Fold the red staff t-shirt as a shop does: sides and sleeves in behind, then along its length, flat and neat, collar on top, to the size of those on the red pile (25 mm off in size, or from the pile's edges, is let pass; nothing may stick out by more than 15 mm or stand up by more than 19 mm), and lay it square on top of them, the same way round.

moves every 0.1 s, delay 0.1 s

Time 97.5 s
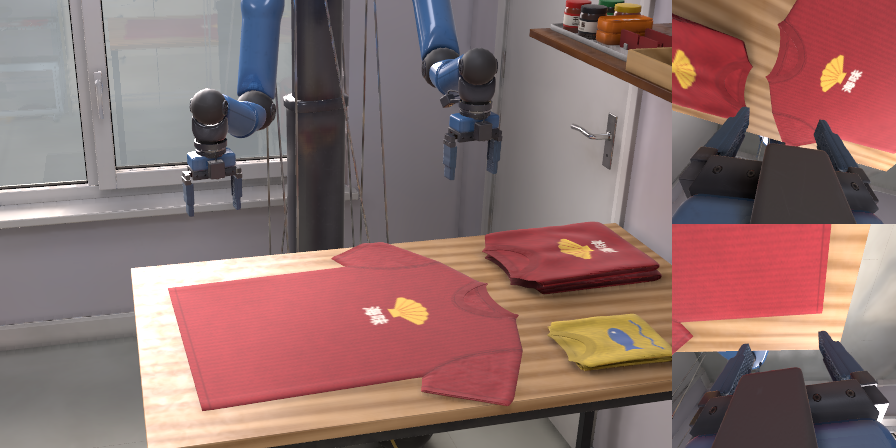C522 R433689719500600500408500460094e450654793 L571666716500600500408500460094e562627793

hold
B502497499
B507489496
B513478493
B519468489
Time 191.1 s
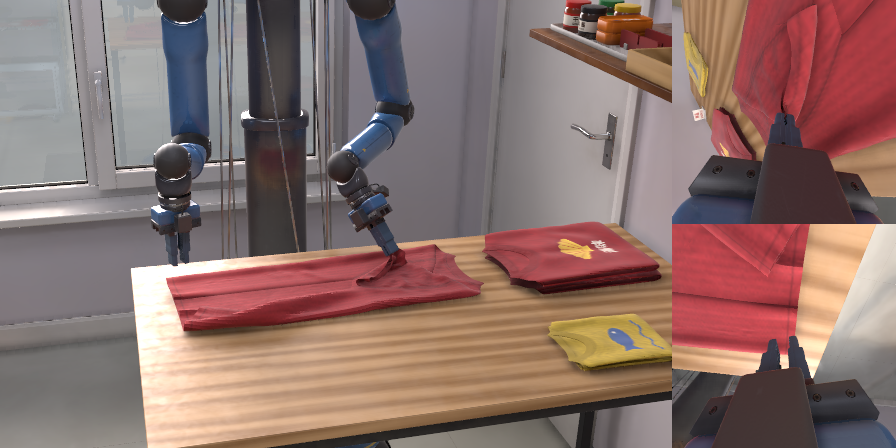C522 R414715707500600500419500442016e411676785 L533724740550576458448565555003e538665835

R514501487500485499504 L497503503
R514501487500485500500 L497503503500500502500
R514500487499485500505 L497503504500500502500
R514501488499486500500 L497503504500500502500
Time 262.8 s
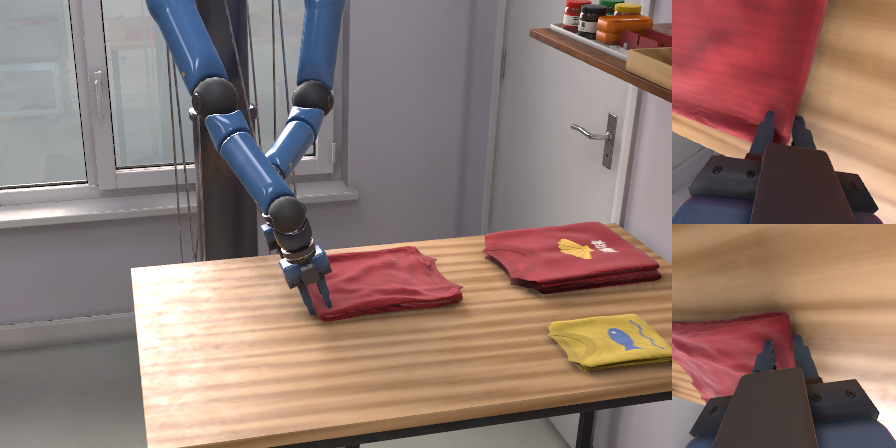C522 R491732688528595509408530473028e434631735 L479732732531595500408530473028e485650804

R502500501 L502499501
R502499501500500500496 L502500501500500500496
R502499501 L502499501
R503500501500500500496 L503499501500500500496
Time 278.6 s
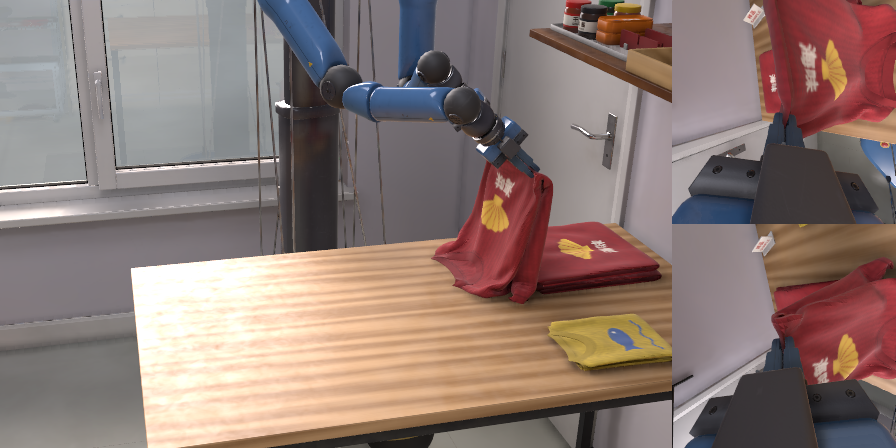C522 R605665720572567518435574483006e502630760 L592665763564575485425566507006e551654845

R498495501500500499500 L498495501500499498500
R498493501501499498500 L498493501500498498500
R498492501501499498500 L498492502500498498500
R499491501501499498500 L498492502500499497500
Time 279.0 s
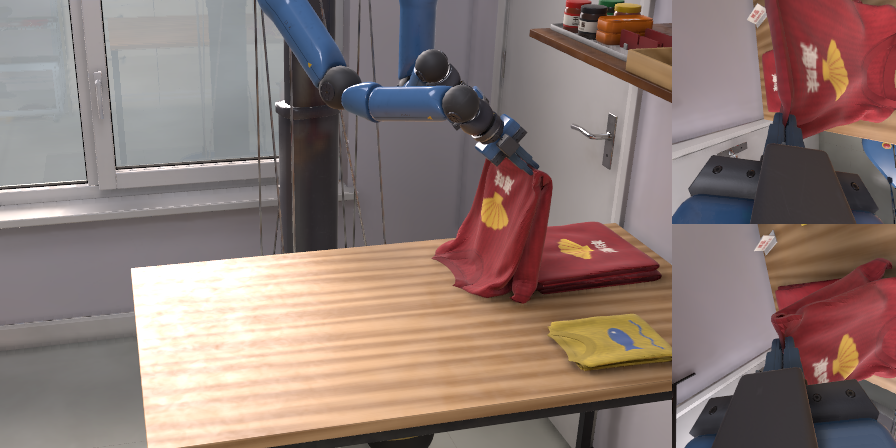C522 R605664720573566519436575483006e501631760 L592663763566573486426568506006e551654844

R499491502501499498500 L499492503500498497500
R499491503501499497500 L499492503500498498500
R500493503 L500492503500498498500
R500494502500499498500 L500493502500498498500
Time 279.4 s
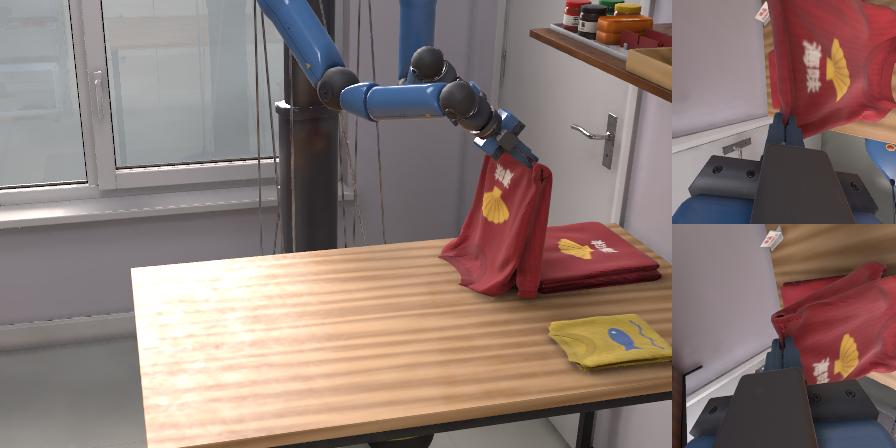C522 R604660721575563521439578483006e500631760 L591660764569571487429570504006e551654843

R500495501 L500495502500498498500
R500497500 L500497501
hold
hold
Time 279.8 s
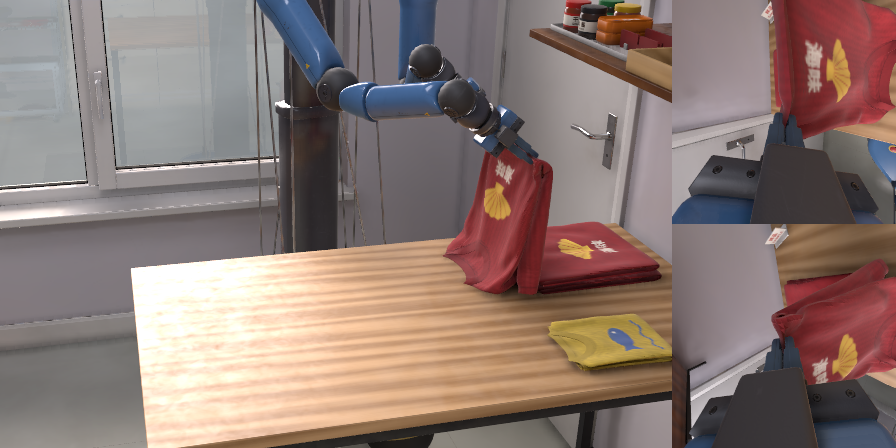C522 R604658721576562522441579483006e500631760 L591658765571569489431572502006e551654842

L500499501
hold
hold
hold
R500499501
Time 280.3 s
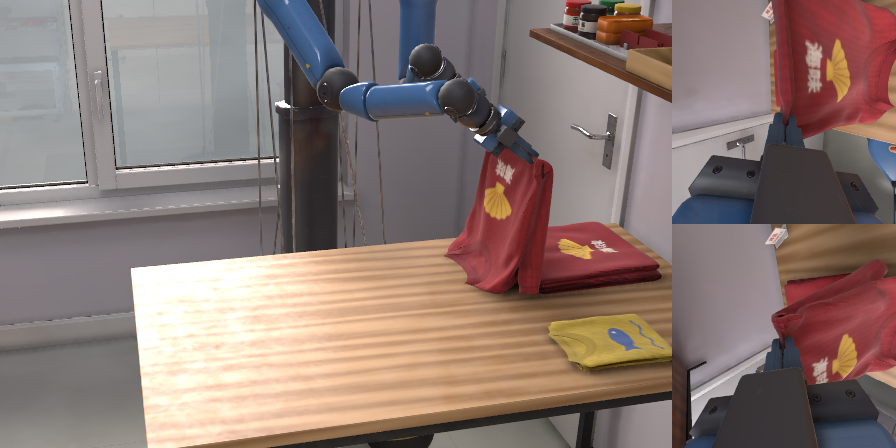C522 R604658721575562522441579483006e500631760 L592658765571569489431572502006e551654842

hold
L500499501
hold
hold
R500500500
L500500500
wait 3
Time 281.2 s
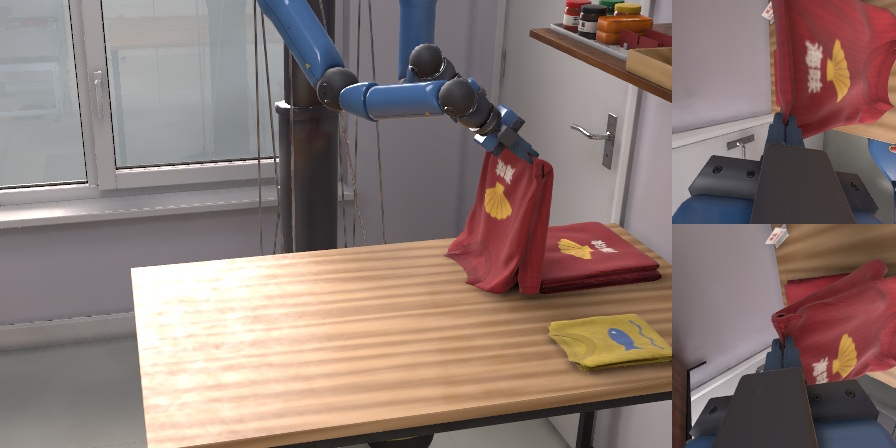C522 R605658722575562522441579483006e500631760 L592658765571569489431572502006e551654843

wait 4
R500499501500499500500
hold
R500500501501498500500 L501500499
R500500503501496500500 L501500498
R500499503501495501500 L501500497
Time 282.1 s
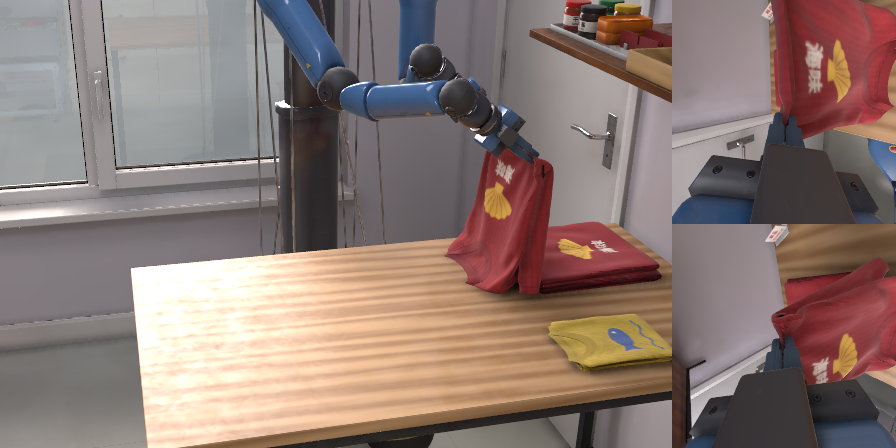C522 R605658722575562524441579482006e501631760 L592658765571569489431572502006e551654842

R500500504501494501500 L501500497499501501500
R499500504501494501500 L502500496
R499500504501494501500 L502500497
R500499504501494501500 L502500497
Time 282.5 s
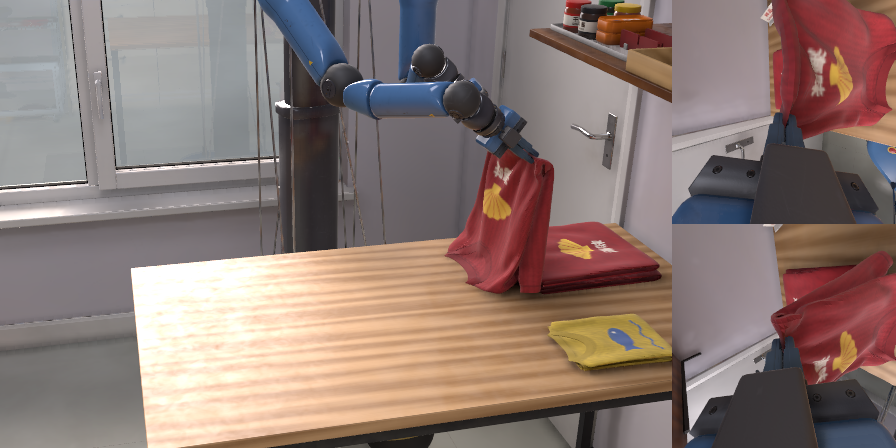C522 R605658724572562531442578479006e502628758 L593658763571570488430571502006e551654841

R500500505501494502500 L502500497499501500500
R500500504501494502500 L501500496
R499500504501494501500 L501500496
R499500504501495501500 L502500497499500501500
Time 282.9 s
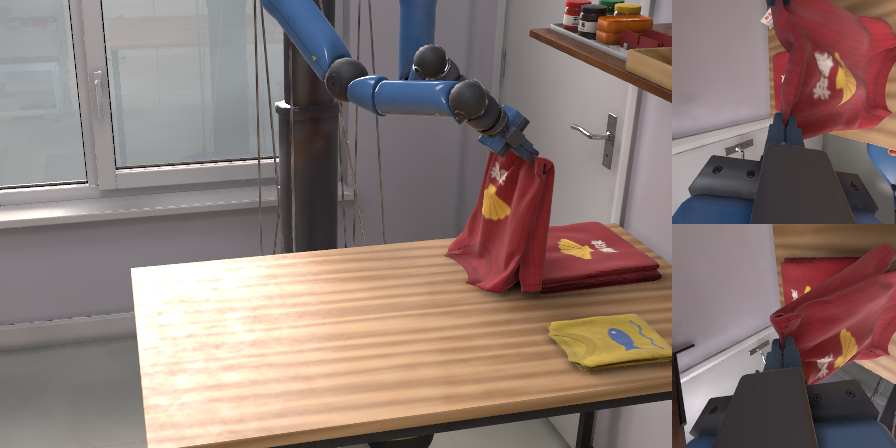C522 R605658725567563538442577475006e505624755 L593658762571570487430571502006e551654841

R500500503500496501500 L501500498
R500500502500497501500
L500499499500501500500
R500499501
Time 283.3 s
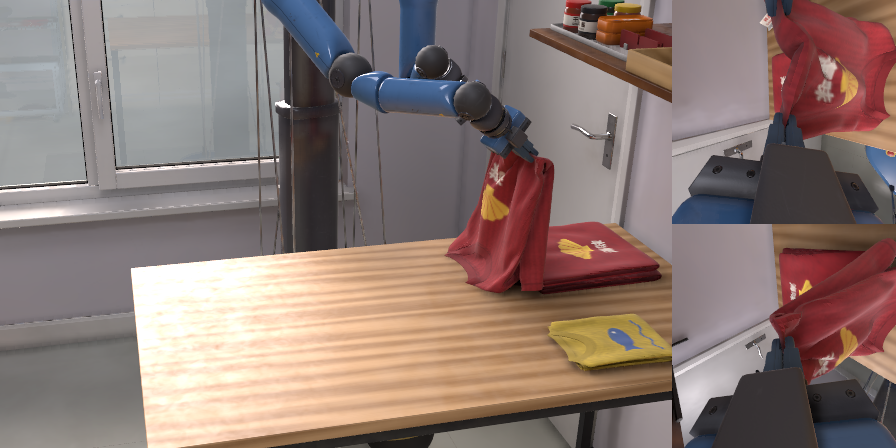C522 R605659726564564543443577472006e507621754 L594659761570570486429571501006e551654840

hold
hold
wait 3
R499499500500500499500 L499499501
R498498499 L498499501500500499500
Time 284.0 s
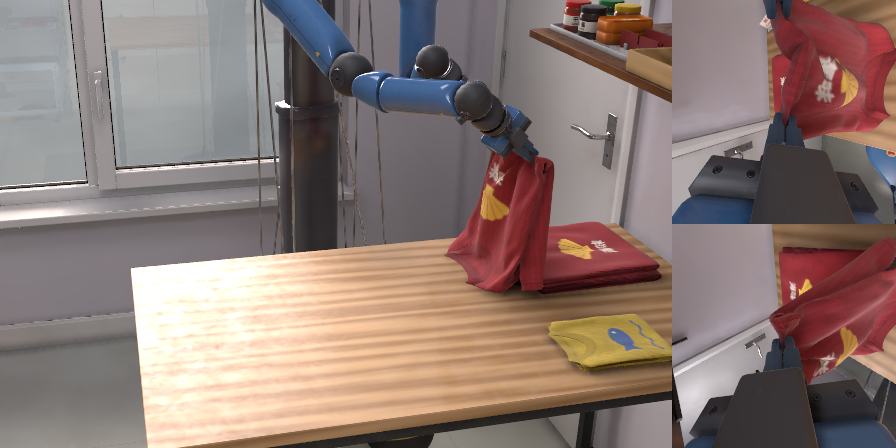C522 R605659727564564543443577472006e507621754 L594659760570570486429571502006e551654840

R497497497500502498500 L496498501
R496496496500503498500 L495497501500500498500
R495495495500504497500 L493495501500501497500
R494494493501505496500 L491494501500501497500
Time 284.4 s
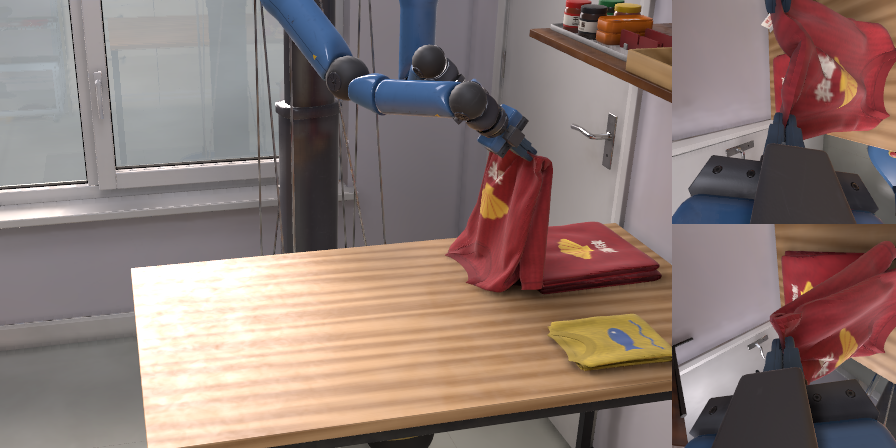C522 R604658725566562542444578473006e505623754 L593658761571569486431572502006e551654840

R492493493501506495500 L490493501500501497500
R491492493501507495500 L489492500500501496500
R490491492500507494500 L488491500500502496500
R490490492500507494500 L488491499500502496500
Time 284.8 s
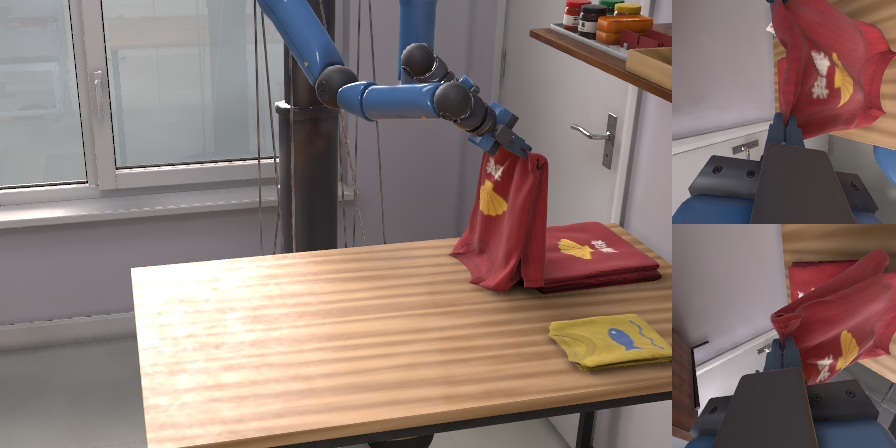C522 R600654722575556535447583480006e500629756 L588655761575565484435576504006e550654841

R490491494501506495500 L489491499500501496500
R490491494501505495500 L489491499500501495500
R489490494501505494500 L488491499500501495500
R489490494501505494500 L488490498500501495500
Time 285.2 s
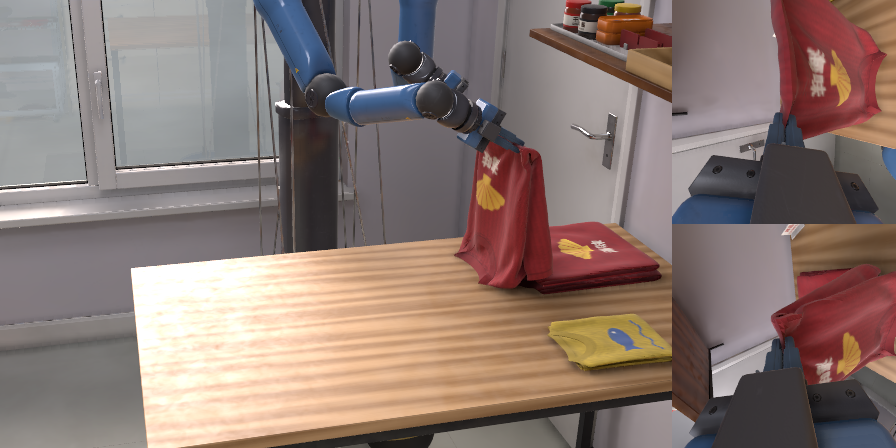C522 R596651719581551529452586484006e494635759 L583651761578560483440580505006e549654840

R489490494502505494500 L488490498500501495500
R489490495501504494500 L488490498500501495500
R490490496501504495500 L489491498500501495500
R491491496501504496500 L491492499500501496500
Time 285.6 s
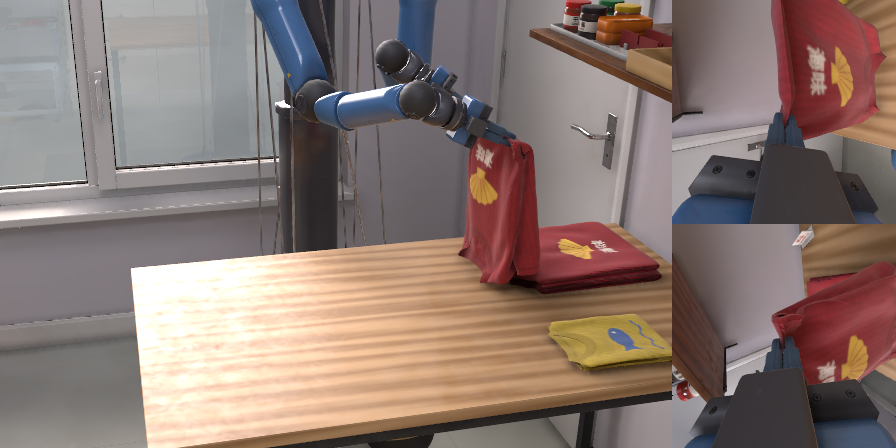C522 R590646716588542523459591489006e488639762 L577646760582554481446584506006e548654838

R493492497501503496500 L493493499500501497500
R494494498500502497500 L494494499500501498500
R496497499500502498500 L496496499500500498500
R498498499 L498497500
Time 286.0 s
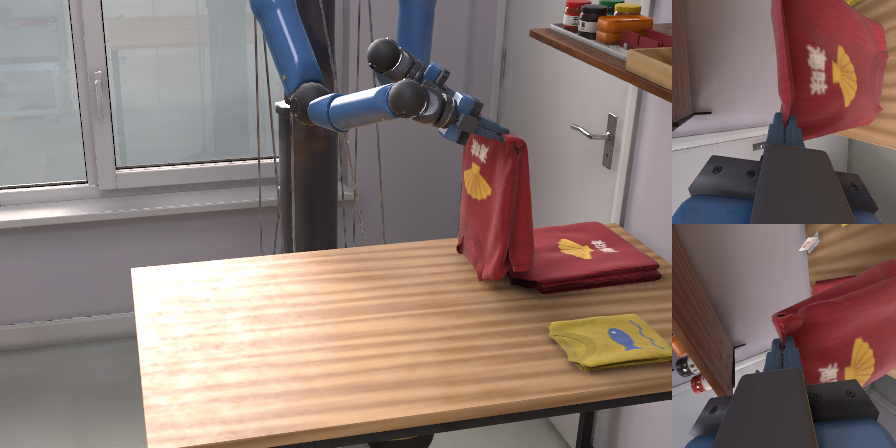C522 R587643715591538519463593492006e485641763 L574644759584550480450586506006e547654837

R499499499 L499499500
hold
hold
hold
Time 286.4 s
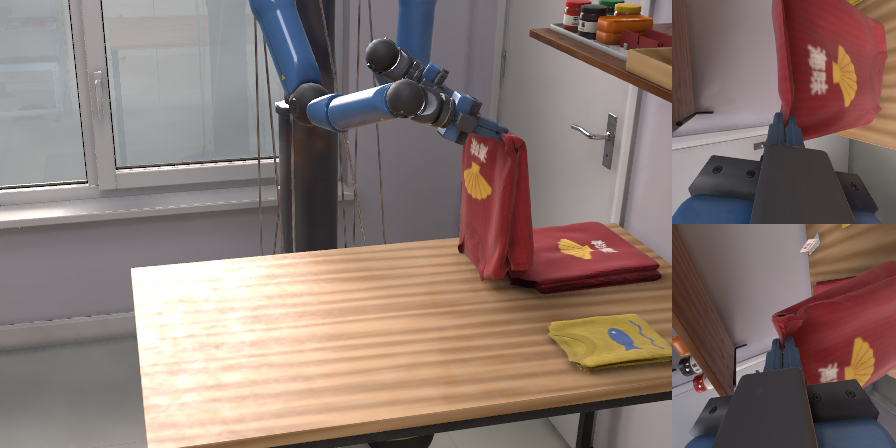C522 R587643715591537519464593492006e484641764 L574643759585550480450587506006e547654836

hold
hold
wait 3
B499497500
B496491500
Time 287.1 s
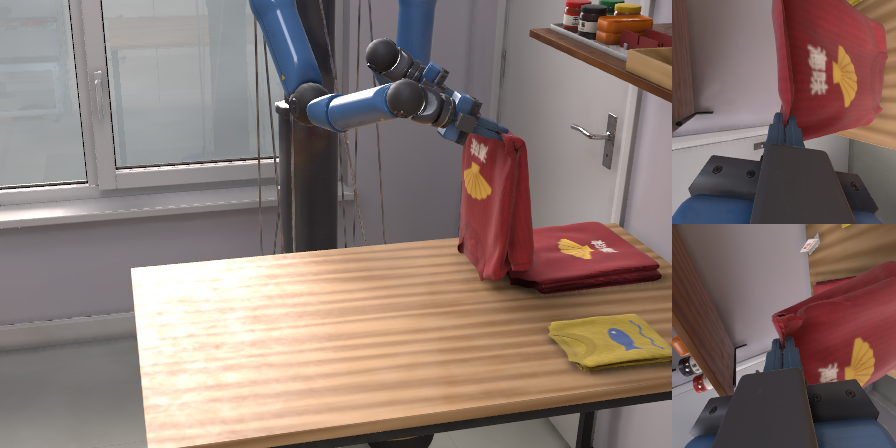C522 R587643715591537519463593492006e484641764 L574644759584550480450587506006e547654836

B492483500
B488476500
B486469500
B483463500
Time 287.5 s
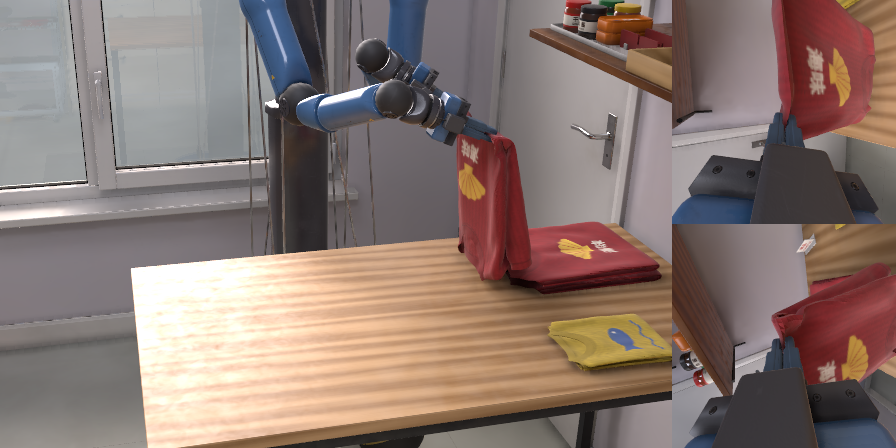C522 R581643715591538519463593492006e477641763 L568644759584550480450586506006e540654836

B482459500
L498499500 B481457500
B480457500
B480457500
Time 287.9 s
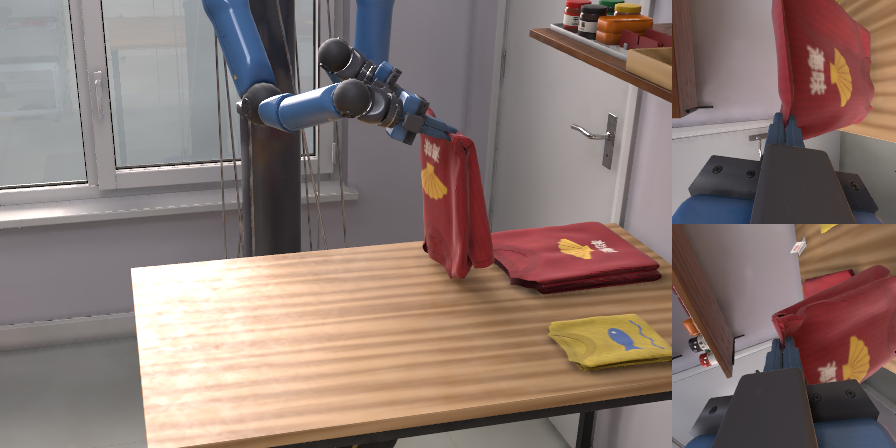C522 R557643714591537519464593492006e458641763 L545643758585550480451587506006e520654835

B481458500
B482461500
B484465500
B486470500
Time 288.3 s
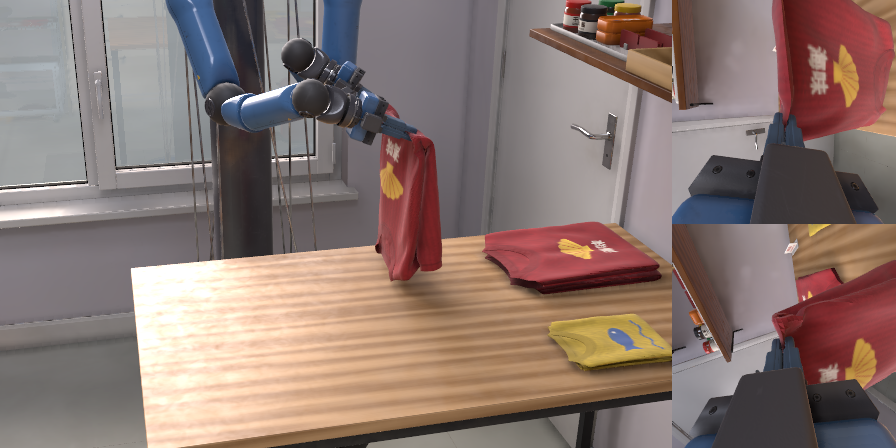C522 R539643714591537519464593492006e437641762 L527643757585550480451587506006e500654835

B489476500
B492484500
B496491500
hold
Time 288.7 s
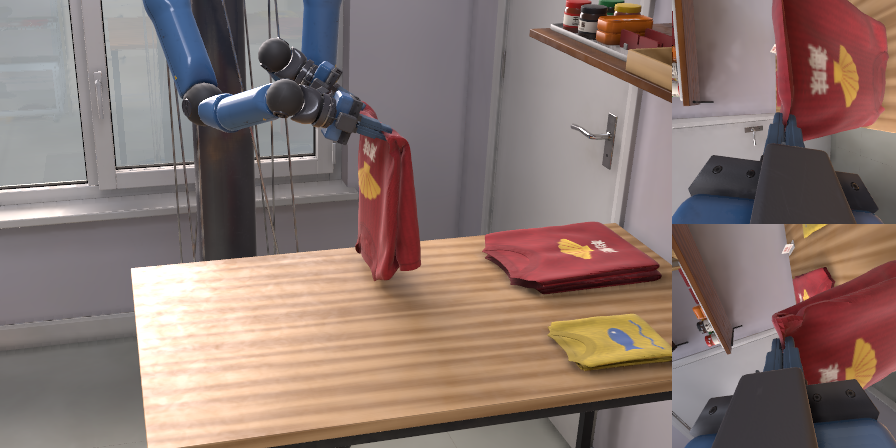C522 R527643713591537519464593492006e425641762 L514643757585549480451587506006e487654834

B500497500
B499492500
B498486500
B497481500
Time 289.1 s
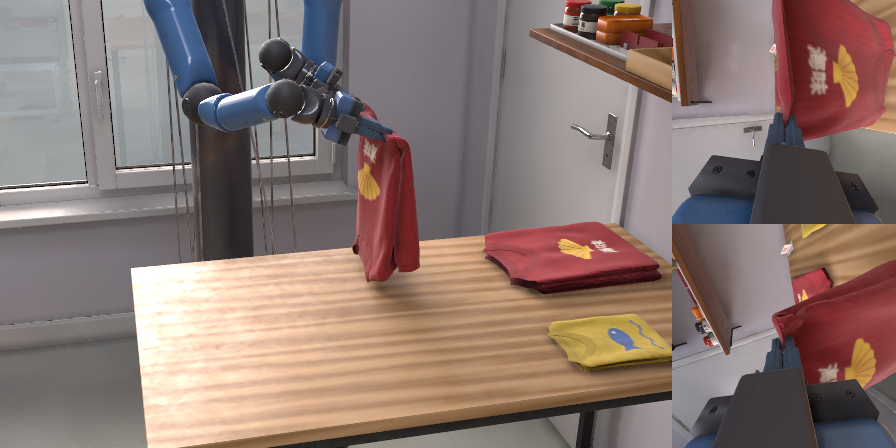C522 R526643713591538519463593492006e423641761 L513644757584550480450586506006e485654834

B496476499
B495472499
B494469500
B494466500
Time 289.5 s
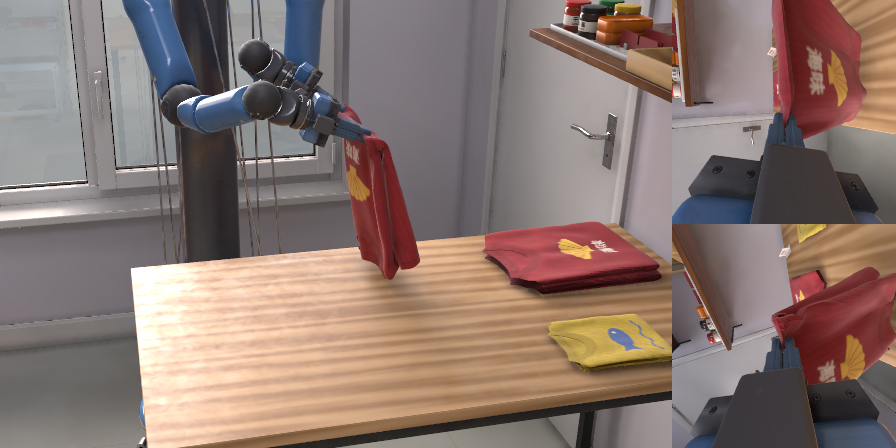C522 R514643709591537519464593492006e413641758 L501643753585550480451587506006e476654831

B493462500
B493459500
B492456500
B492453499
